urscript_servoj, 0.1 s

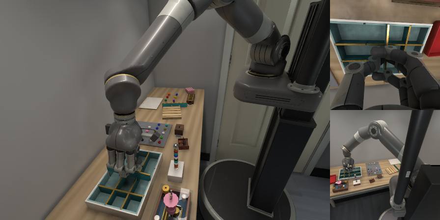R joints -54 52 6 78 -17 50 -55, 413 590 72, 3 12 -99, -21 97 11, 0, tips 0 -10 175, 30 -18 148, 0 12 176, -30 -18 147. Torso joints 799. Camera 121 849 485, 42 -77 -48, -89 -46 -5
servoj([-0.9447, 0.9114, 0.1094, 1.3669, -0.2930, 0.8742, -0.9620])
rq_move(255)
set_thumb([0.000, -0.010, 0.175])
set_index([0.030, -0.018, 0.148])
set_middle([0.000, 0.012, 0.176])
set_ring([-0.030, -0.018, 0.147])
set_torso([0.799])

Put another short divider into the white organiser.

servoj([-0.9152, 0.9383, 0.1356, 1.3223, -0.2869, 0.9370, -1.0153])
set_thumb([0.000, 0.001, 0.169])
set_middle([0.000, -0.001, 0.171])
set_ring([-0.030, -0.019, 0.147])
